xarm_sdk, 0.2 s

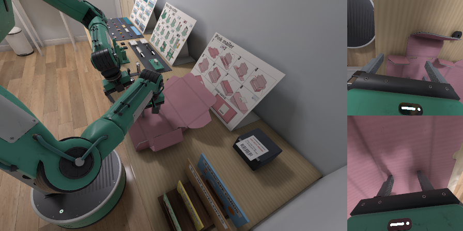R 514 -102 16, -2 17 -99, -99 -13 0, 63. L 421 -6 53, 23 4 -97, 96 12 24, 110. Base. Camera 421 -621 569, 26 63 -74, 94 -32 5
right.set_servo_cartesian([513.9, -102.0, 16.0, -180.0, 9.8, -82.6])
right.set_gripper_position(483)
left.set_servo_cartesian([421.1, -6.4, 53.2, 166.3, -0.6, 97.5])
left.set_gripper_position(847)
base.move(0.0, 0.0, 0.0)

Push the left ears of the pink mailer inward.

right.set_servo_cartesian([512.8, -102.8, -0.8, -180.2, 9.9, -82.6])
right.set_gripper_position(491)
left.set_servo_cartesian([427.8, -6.2, 41.7, 166.5, -0.7, 97.5])
